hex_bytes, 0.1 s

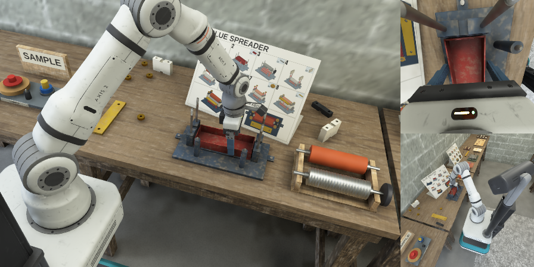R 155 752 799, 12 99 -4, -27 0 -96, 92. Base. Camera 794, 4 67 74, 100 -6 0

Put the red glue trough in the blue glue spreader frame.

800800800800800800291800800800
